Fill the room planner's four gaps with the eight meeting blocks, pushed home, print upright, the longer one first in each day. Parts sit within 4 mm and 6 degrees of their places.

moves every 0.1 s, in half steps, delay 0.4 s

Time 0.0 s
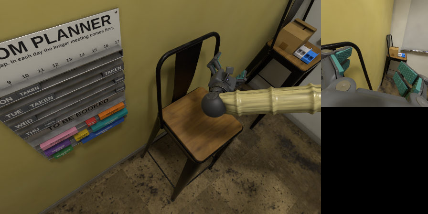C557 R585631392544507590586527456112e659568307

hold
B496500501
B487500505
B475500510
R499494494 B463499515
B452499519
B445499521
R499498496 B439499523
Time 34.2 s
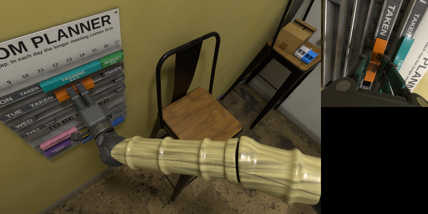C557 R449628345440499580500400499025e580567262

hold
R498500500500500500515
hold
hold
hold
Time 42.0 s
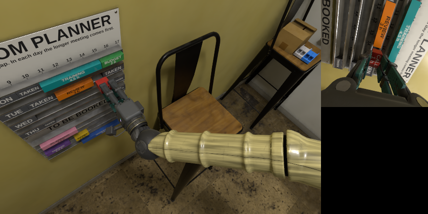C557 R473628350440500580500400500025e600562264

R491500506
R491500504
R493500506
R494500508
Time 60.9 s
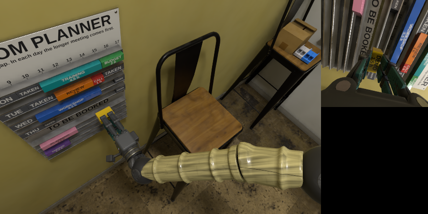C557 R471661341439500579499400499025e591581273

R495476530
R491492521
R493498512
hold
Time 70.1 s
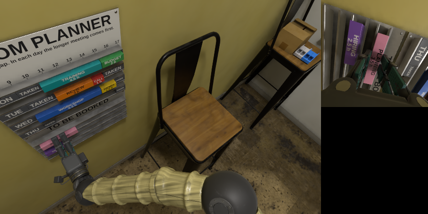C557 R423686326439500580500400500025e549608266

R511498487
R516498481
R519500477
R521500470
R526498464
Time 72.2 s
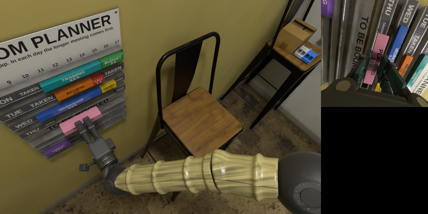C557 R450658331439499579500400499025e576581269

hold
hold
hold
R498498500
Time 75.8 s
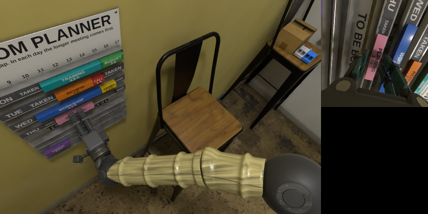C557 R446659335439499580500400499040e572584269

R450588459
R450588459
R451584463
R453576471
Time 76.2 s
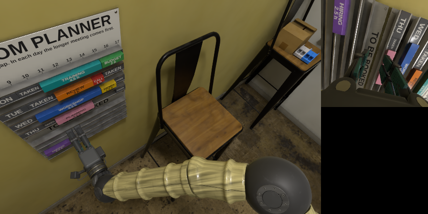C557 R440673326439500579499400500040e564592269

R459556486
R467536500
R477516508
R490504509498500499500
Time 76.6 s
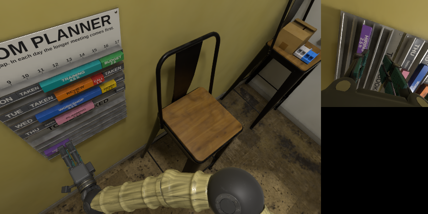C557 R429692318439500580499400499040e551608267

R495498505
R500498500500500500500
hold
R500500500
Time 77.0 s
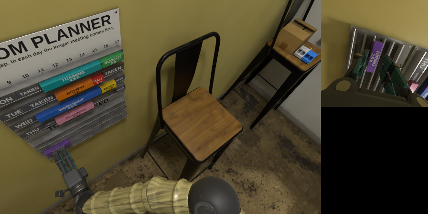C557 R422701317440500580500400499040e544618265

hold
hold
R495500505
R491500513
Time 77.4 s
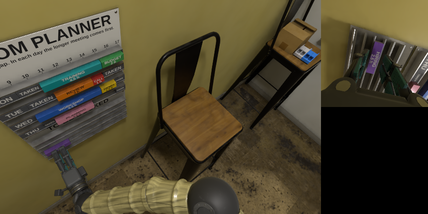C557 R421700318440500580499400500040e544618265

R488500518
R487498520
R489500513
R494500508
hold
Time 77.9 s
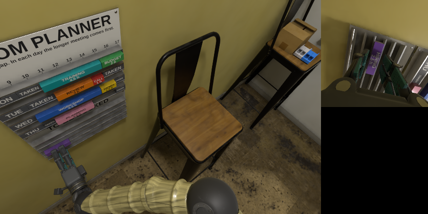C557 R420701319440500580499400500040e543619265

hold
R500498500500500500460
hold
R500500500
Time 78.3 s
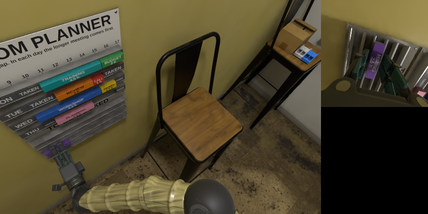C557 R418701322440500580499400500040e542621264

hold
hold
hold
R505498495
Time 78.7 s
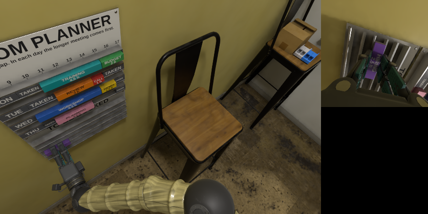C557 R418700322440500580499400500025e542621264

R511498487
R515500480
R518500475
R521500470
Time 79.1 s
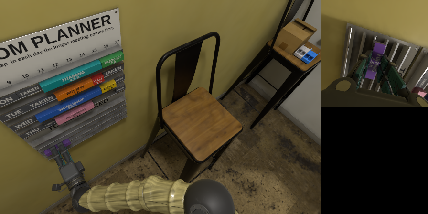C557 R418701322440500580499400500025e542621264

R527498466
R535492468
R544484478
R557468504e538454513
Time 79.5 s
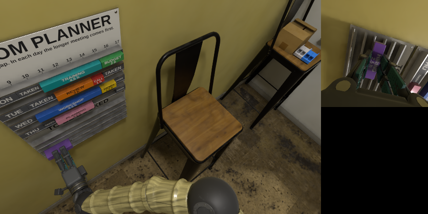C557 R422701318440500580499400500025e544619265

R566450531
R573438550
R574436555
R572436556
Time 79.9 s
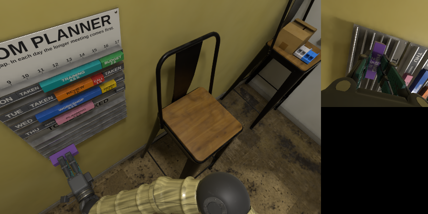C557 R430698312439501580499400500025e548613267

R570434556
R570434556
R572434556
R572436556
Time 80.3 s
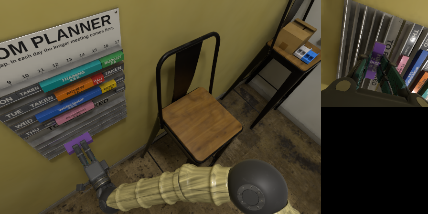C557 R446685322440500580499400500025e562600271

R570438554
R563442554e563458496
R554448550500500502500
R528462545
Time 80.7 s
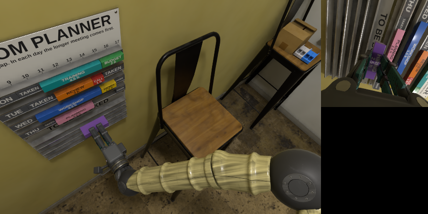C557 R462671334440500580499400500025e579588273

R506480540
R494492526502502500500
R493498512
R495498503
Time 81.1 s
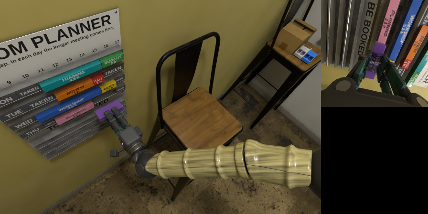C557 R475659346439500579500400500025e595579272

hold
hold
hold
hold
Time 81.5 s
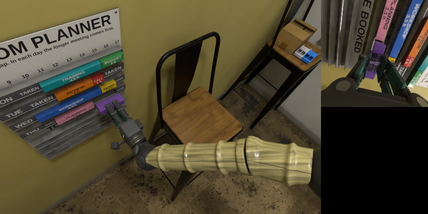C557 R474658350440499580500400499025e594580273

R498500500
R495500503
R493500506500498500500
R493500506
R493500506
R493500506
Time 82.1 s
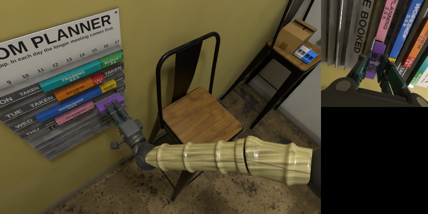C557 R473658350440499580500400499025e594580273

R491500506
R493500506
R493500506
R493498506
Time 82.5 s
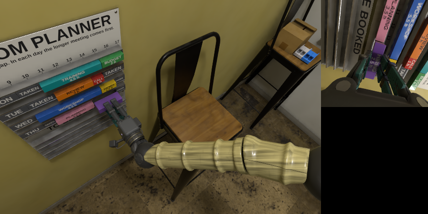C557 R472658352439499579500400499025e593581273

R494498508
R494498508
R494498508
R493500506
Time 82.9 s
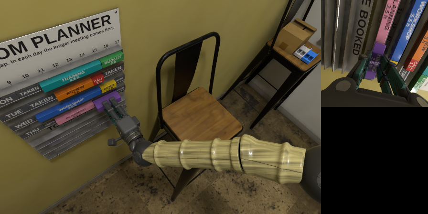C557 R470658354439499580500400499025e591582273

R493500506
R494498508
R494498508
R494500508
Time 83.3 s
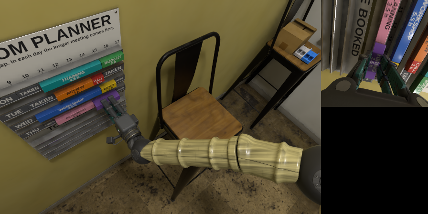C557 R469658355439499579500400499025e590583273

R493500506
R493500506
R493500506
R495500505
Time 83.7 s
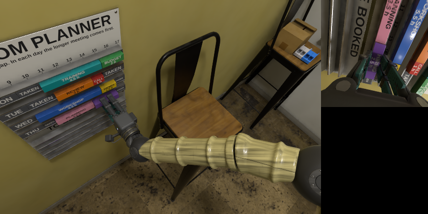C557 R467658357439499580500400499025e589584273

R497500503
hold
hold
R499500502500500500515
